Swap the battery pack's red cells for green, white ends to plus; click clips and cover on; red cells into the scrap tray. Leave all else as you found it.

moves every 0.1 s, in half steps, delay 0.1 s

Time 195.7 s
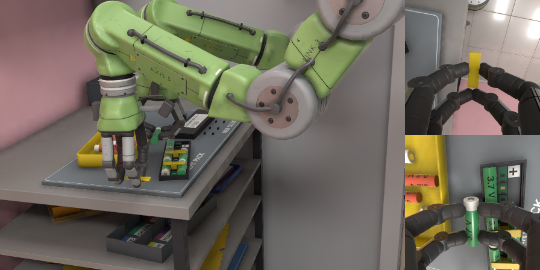C519 R474596520488599506599512494011t518486630i518513630m482513630r482486631e556551515 L464593461501600500484500401007t518513646i518490646m482495646r482505645e529552425

R555514528506490501500
R526518514
R508516504
hold
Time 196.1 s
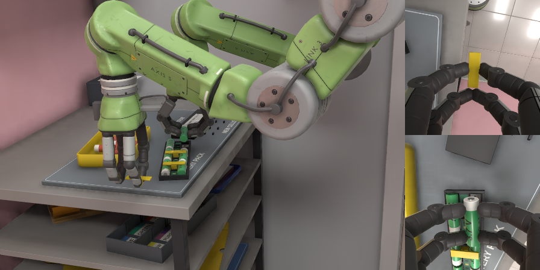C519 R486598527485599509599515501011t518486630i518513630m482513630r482486631e569554514 L464593461500600500484500401007t518513646i518490646m482495646r482505645e529552426

hold
hold
R502506496
R503514493
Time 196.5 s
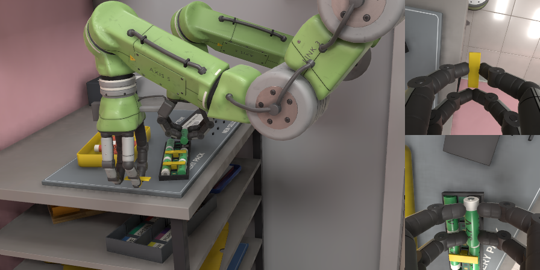C519 R486599527486599509599514501011t518486630i518513630m482513630r482486631e569555514 L464593461500600500484500401007t518513646i518490646m482495646r482505645e529552426

R501520494
R501518497498498501500
R502512496
R501504494
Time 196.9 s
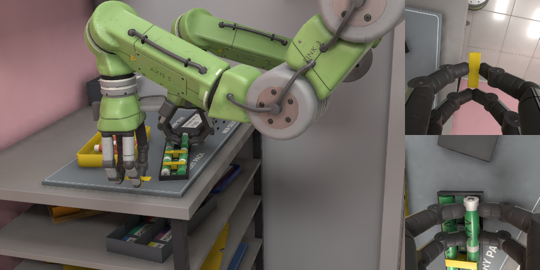C519 R486603526486599508599514502011t518486630i518513630m482513630r482486631e570556514 L464593461500600500484500401007t518513646i518490646m482495646r482505645e529552426

R501500494496500501500
R502500499490500500500
R502502499488500501500
R502502499488500501500t500506497i500490495m500491496r500510495
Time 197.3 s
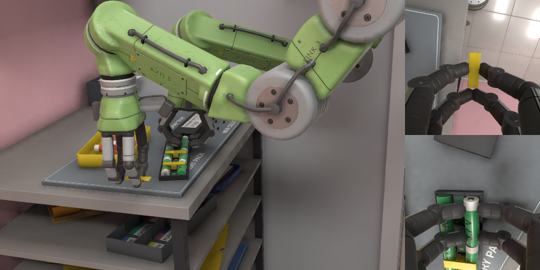C519 R486604525486599505599514502011t518486630i518513630m482513630r482486631e570555514 L464593461500600500484500401007t518513646i518490646m482495646r482505645e529552426

R502502499t500502499i500496499m500497499r500504499
Rt500499500i500501500m500501500r500499500
Rt500498500
Rt500497500i500502500m500502500r500497500
